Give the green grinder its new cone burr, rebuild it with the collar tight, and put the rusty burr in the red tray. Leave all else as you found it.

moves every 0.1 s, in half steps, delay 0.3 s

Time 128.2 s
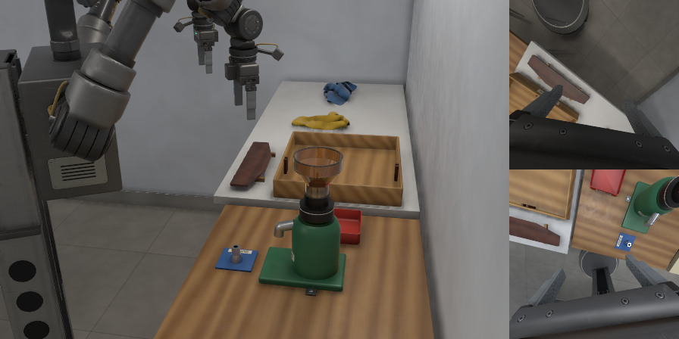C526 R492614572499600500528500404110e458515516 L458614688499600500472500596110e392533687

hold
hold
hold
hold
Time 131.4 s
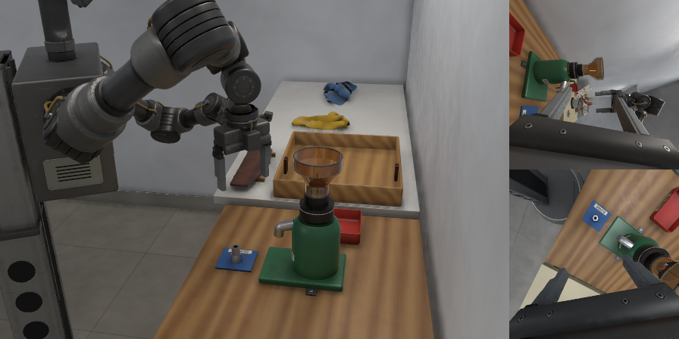C526 R491631504500600500588500548099e477540448 L505633572543497410465407486079e424656669

R501512452500610500500e481522460 L540526394552480412500
R500510462500604500500e484516470 L533524405547480427500
R498506476500580500500 L521522434533484452500
R500504487498552501500 L512516464520490473500
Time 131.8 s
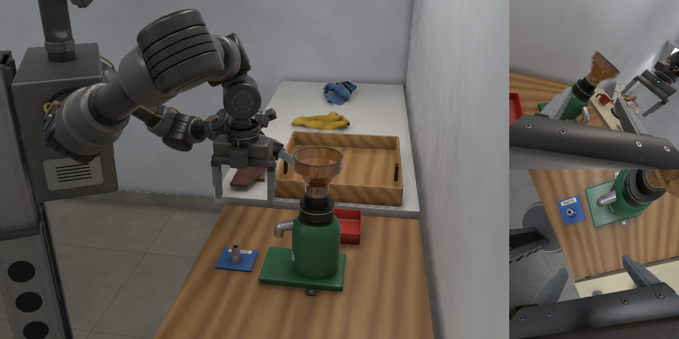C526 R492635492500600500594500466099e473546437 L515637547551500414420462453079e437656652

R500500496498526501500 L506512490510494490500
hold
L499504503500500500500
R500500500
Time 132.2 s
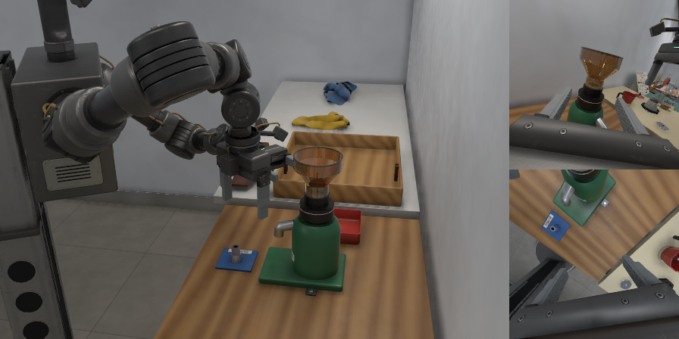C526 R492636486500600500565500424099e470548432 L519639534559500419419499441079e442658639

hold
hold
hold
hold
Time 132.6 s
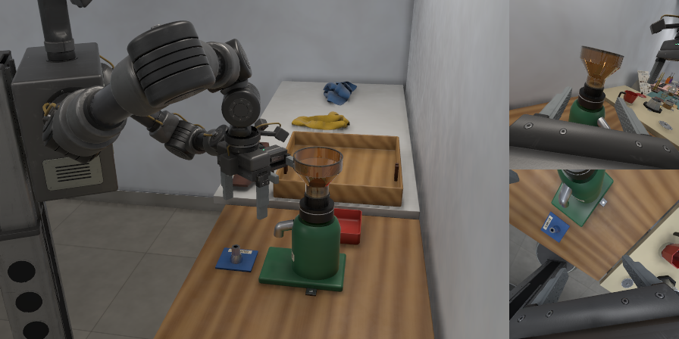C526 R492636487499600500564500423099e470548432 L519640534559500419419500441079e442658639

L501500502
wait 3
L510500481
L522498461
L535496442
L543496433
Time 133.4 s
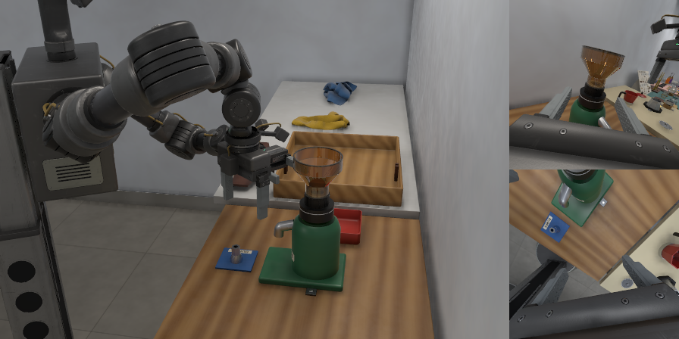C526 R492636487499600500564500423099e470548432 L519640534559500419419500441079e442658639

L543496436
L538498445
L535500451
L532500453
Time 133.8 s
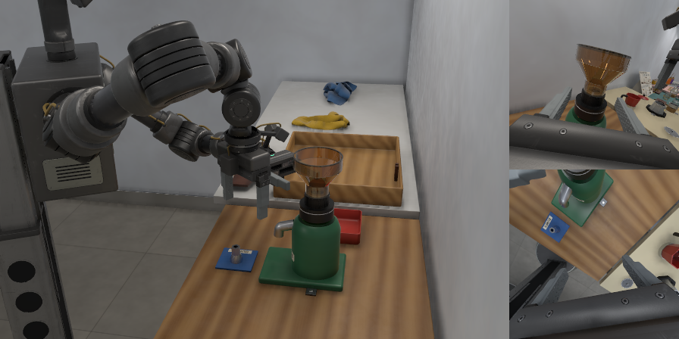C526 R492636487499600500564500423099e470548432 L526640523559500419419500441079e448655628

L524498464
L515500478500498500461
L507498492
L502498499
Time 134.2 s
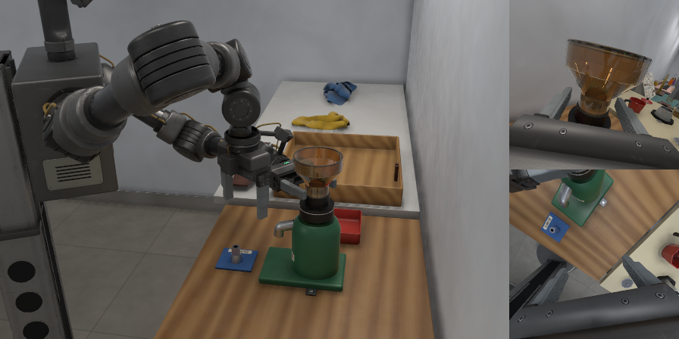C526 R492636487500600500564500423099e470548432 L534640512559500419419500441079e453649616

hold
hold
hold
L500500500
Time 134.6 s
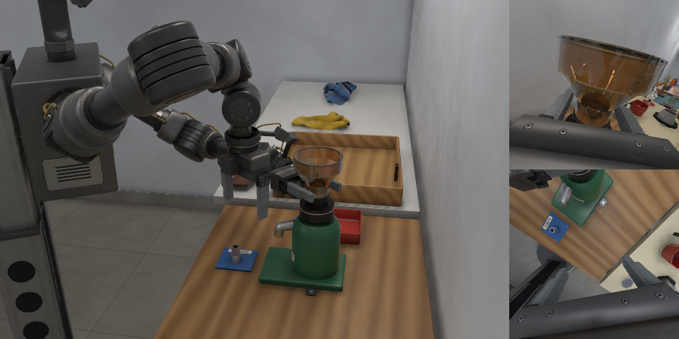C526 R492636487499600500564500423099e470548432 L536640509559500420420500441064e453648612

hold
hold
L500480500
L500458500
L498444505
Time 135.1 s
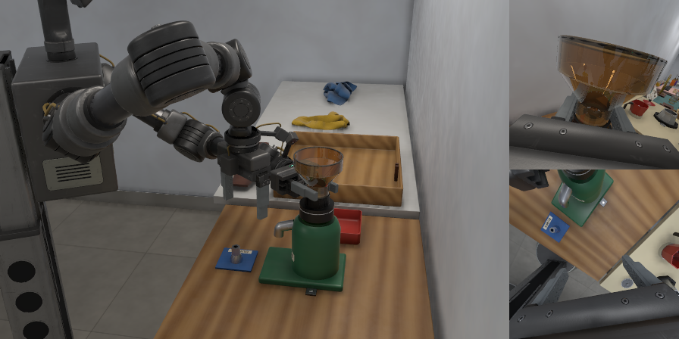C526 R492636487499600500564500423099e470548432 L536640509559500420420500441050e453648612

L492446514
L481462540
R502500504500502500500 L468484567
R513498511500508500500 L457498589e473530585
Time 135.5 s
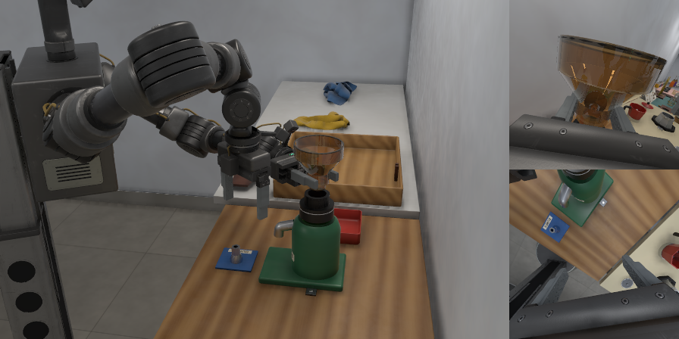C526 R492636486499600500564500423099e470548432 L536631510559500420420500441050e455645613

R529496523499516498500 L451500597500502500500e464532593
R543496533499526498500 L452500604
R554498541500534500500 L450502605
R560498543500536500500 L451502602
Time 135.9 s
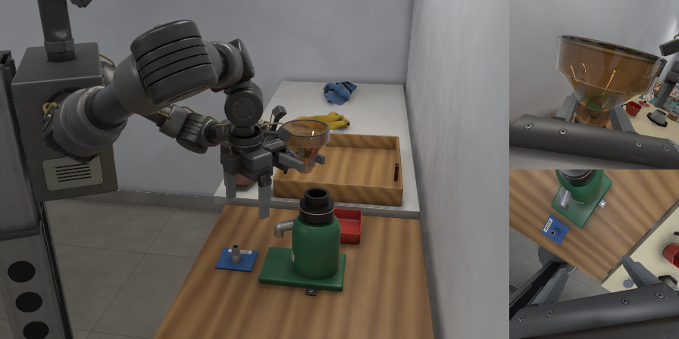C526 R494636488499600500561500421099e471548433 L529628524560500420420500440050e453648626

R561496542502536499500 L450502600
R560496543502536499500e535506547 L451500602
R560498543499534498500e538512550 L451502602
R562500544499534498500e537510555 L451502602
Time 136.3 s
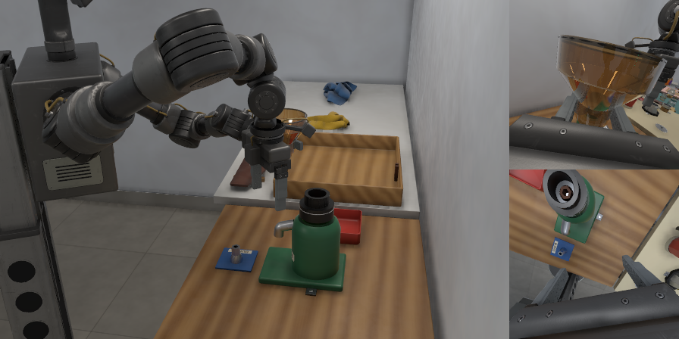C526 R506635496499600500540500408099e478546443 L518628546559500420420500441050e444652647

R566502546502536499500e534508559 L452500604
R568504550502534499500e533508564 L450500600
R564506547499530498500e532510567 L453502594
R549506535499522498500e523510551 L464502572
